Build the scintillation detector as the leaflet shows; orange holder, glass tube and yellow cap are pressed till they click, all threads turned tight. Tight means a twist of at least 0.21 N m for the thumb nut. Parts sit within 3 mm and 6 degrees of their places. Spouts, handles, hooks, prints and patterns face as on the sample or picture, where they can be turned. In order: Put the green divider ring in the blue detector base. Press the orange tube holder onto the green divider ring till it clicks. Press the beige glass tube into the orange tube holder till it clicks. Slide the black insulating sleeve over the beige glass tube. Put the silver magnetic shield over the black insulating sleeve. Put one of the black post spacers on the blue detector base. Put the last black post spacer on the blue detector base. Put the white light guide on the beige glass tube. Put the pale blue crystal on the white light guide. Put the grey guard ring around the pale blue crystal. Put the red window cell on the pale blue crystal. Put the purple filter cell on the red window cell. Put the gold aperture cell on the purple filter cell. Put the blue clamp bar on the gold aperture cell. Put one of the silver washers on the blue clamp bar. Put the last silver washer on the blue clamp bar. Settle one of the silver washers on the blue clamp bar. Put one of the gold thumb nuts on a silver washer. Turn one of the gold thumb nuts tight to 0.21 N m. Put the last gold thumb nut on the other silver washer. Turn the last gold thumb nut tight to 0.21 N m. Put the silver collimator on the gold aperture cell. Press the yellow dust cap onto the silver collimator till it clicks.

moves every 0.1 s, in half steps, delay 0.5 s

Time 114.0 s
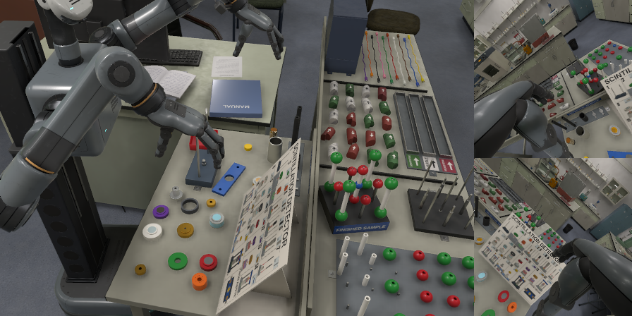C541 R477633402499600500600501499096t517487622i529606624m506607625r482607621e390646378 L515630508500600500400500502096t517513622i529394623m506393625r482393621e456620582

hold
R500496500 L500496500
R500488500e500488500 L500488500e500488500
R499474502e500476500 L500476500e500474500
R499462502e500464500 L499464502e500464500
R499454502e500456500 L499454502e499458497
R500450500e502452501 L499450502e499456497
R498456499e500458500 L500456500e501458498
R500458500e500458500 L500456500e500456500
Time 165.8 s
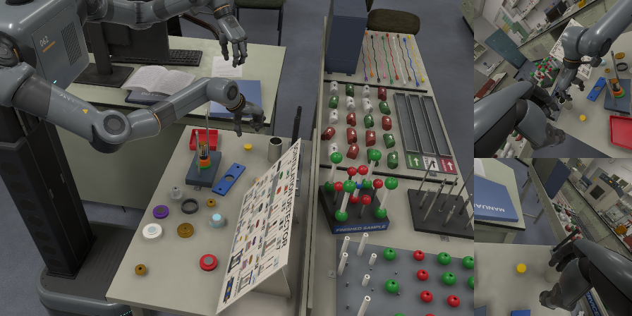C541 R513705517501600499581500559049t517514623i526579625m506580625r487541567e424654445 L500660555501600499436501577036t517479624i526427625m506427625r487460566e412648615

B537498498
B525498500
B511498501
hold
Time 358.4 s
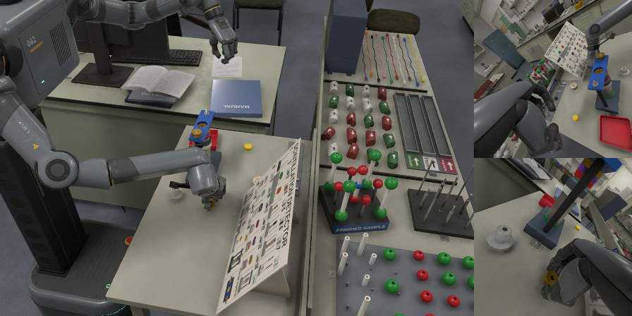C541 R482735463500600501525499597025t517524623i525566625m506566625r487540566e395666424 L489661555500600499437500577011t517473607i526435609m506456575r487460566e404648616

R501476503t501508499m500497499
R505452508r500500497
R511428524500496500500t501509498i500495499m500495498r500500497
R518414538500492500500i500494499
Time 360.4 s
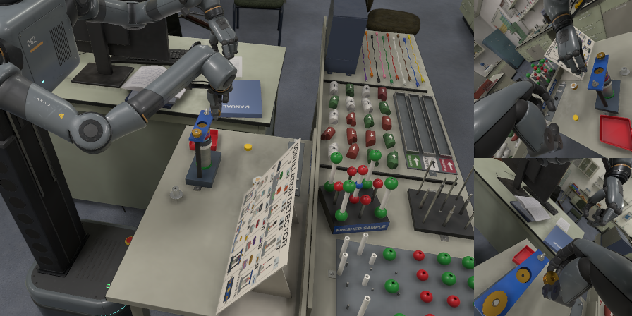C541 R484677507500600500495500600022t517526623i525564625m506563624r487542557e415648437 L489661555500600500437500577011t517473607i526435609m506456575r487460566e404648616

hold
hold
R498500499
R498504499499500502500
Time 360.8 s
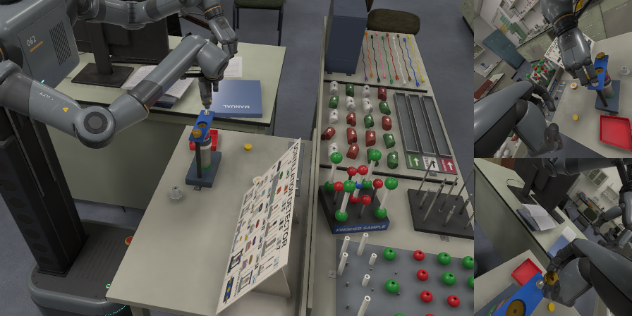C541 R477678519500600501486499599022t517526623i525564625m506563624r487542557e416647441 L489661555500600499437501577011t517473607i526435609m506456575r487460566e404648616

R498508499498502503500e505490496
R500510500500502504500e507486493
R500512500e504490493
R498512499
R500510500
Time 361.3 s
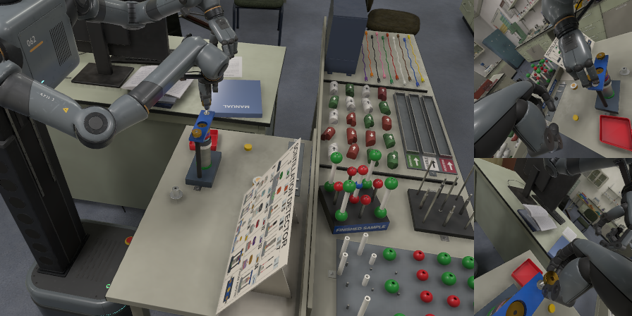C541 R477678519500600501485499599022t517526623i525564625m506563624r487542557e416647441 L489661555500600499437500577011t517473607i526435609m506456575r487460566e404648616

R500510500
R500510500
R498512499
R498512499
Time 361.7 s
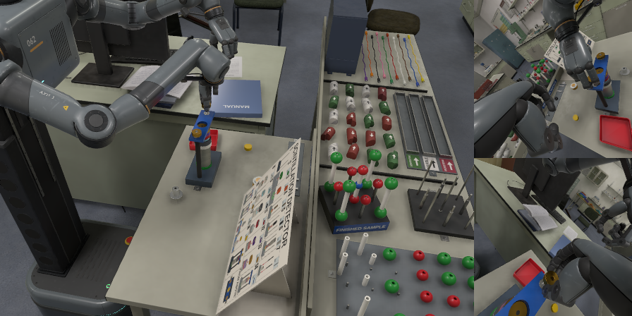C541 R477680519497600500486499599022t517526623i525564625m506563624r487542557e417645440 L489661555500600499437500577011t517473607i526435609m506456575r487460566e404648616

R498508499
hold
R500498500
hold
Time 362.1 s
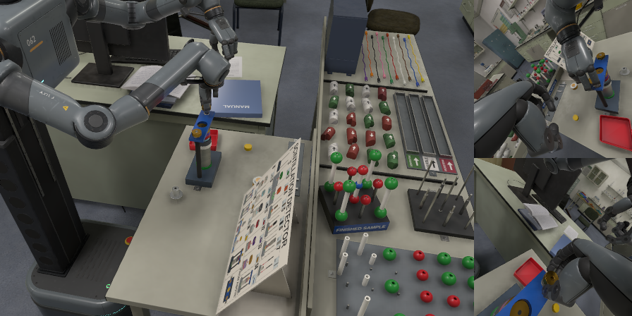C541 R477683519497600501486499599022t517526623i525564625m506563624r487542557e416646440 L489661555500600499437500577011t517473607i526435609m506456575r487460566e404648616

hold
R498500499
hold
hold
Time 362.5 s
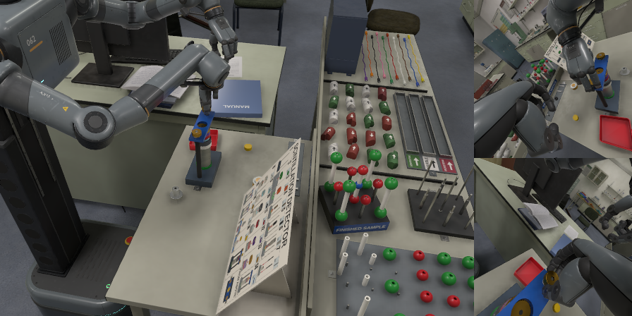C541 R477684519497600501486499599022t517526623i525564625m506563624r487542557e416647440 L489661555500600499437501577011t517473607i526435609m506456575r487460566e404648616

R499500497498538499500
R499500497498578499500
R499500497500594500500
R499500497503588499500t501509499i500495499m500496499r500501499
R499500497503556499500t501503500i500498500m500498500r500501500
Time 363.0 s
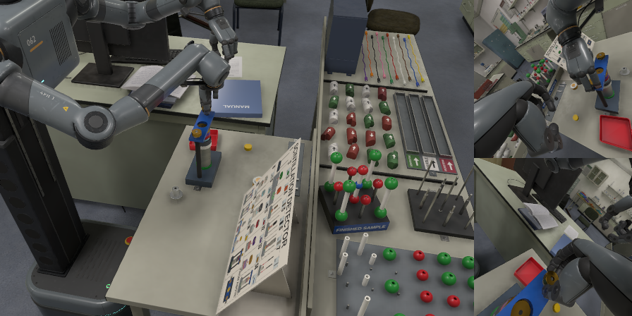C541 R477684519497600501486499599022t517526623i525564625m506563624r487542557e416646440 L489661555500600499437500577011t517473607i526435609m506456575r487460566e404648616

Rt500499500i500500499m500500499r500499500
R500500500498504499500t501498500i500501500m500500499r500499501
Rt501498500i500502500m500501500
Rt500497500i500502500m500502500
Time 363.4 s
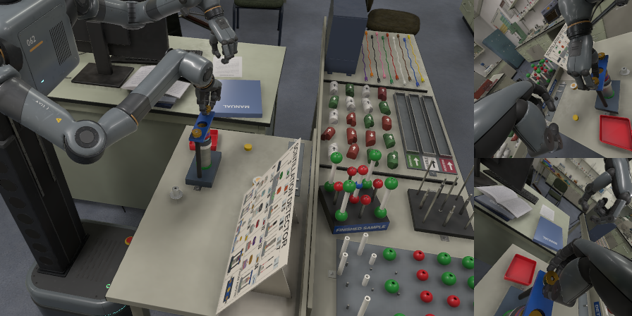C541 R477684519497600501538500593022t516526623i525564625m506564625r487542557e411653433 L489661555500600499437501577011t517473607i526435609m506456575r487460566e404648616

Rt500495500i501507500m500507500r500500501
Rm500509500r500499505
Rt500498500m500506500r500499505
Rr500499506
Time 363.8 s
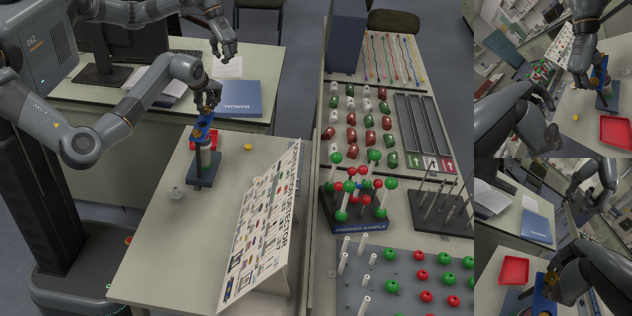C541 R477684519498600502553500585025t517524624i525566625m506565625r487542557e408656432 L489661555500600499437501577011t517473607i526435609m506456575r487460566e404648616

Rr500500505
hold
Rr500500502
hold
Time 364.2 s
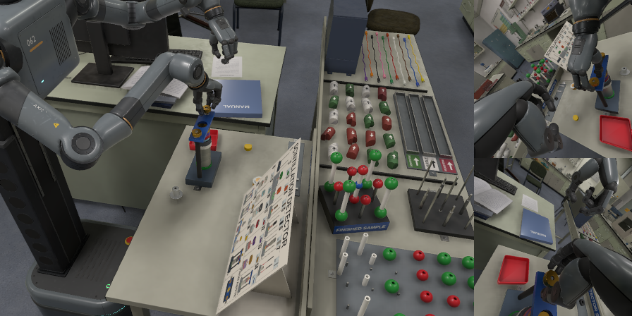C541 R477684519498600502553500585037t517520624i526573625m506573625r487541560e408656432 L489661555500600499437500577011t517473607i526435609m506456575r487460566e404648616

hold
R500482500
R498466499t500503500i500496500m500497500
R495474492t500505500i499494500m500495500
R494492484t500505500i499494500m500495500
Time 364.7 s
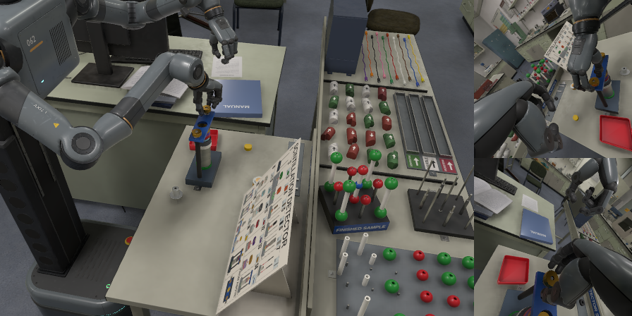C541 R477684519498600502553500585038t517520624i526574625m506574625r487540566e408656432 L489661555500600499437500577011t517473607i526435609m506456575r487460566e404648616

R494500480498500499500t500504500i499493500m500495500
R494500480t500504500i499493500m500495500
R495500482t500504500i499493500m500495500
R494500484t500504500i499493500m500495500
